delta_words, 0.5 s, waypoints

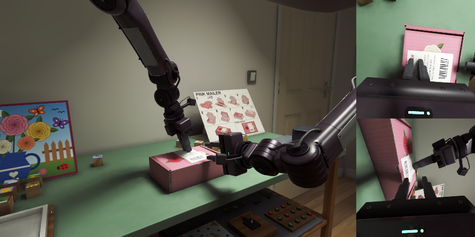R 94 216 629, -51 20 84, -10 -98 17, 30. L 24 237 731, 30 94 19, 53 0 -85, 10. Base. Camera 323, -1 17 99, 100 3 0

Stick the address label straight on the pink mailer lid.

R right 75 up 40 near 11 tipnear 10 tipright 7 open 30 L right 6 up 9 near 10 tipaway 0 open 1 B500500500
